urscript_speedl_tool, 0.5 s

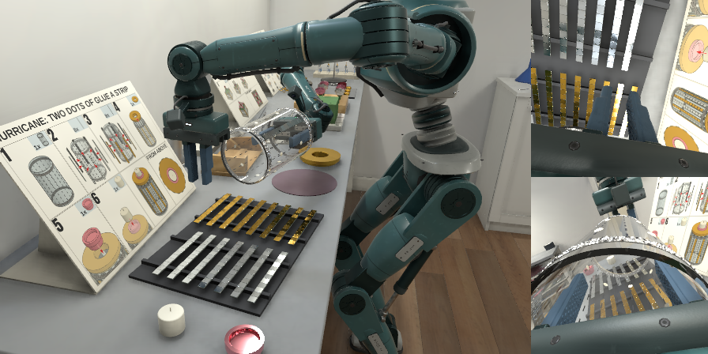R 21 302 902, -55 0 -83, -83 13 55, 82. L -121 317 737, 1 100 1, -90 1 43, 19. Base. Camera 459, 0 40 92, 100 0 0

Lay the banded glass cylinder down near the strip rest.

speedl(in_tool([-0.001, 0.000, 0.000, 0.00, 0.00, -0.05]), a=5) # right
rq_move(0) # right
speedl(in_tool([0.087, 0.026, 0.134, 0.00, 0.01, -0.04]), a=5) # left
rq_move(210) # left
set_base([0.000, 0.000, 0.000])
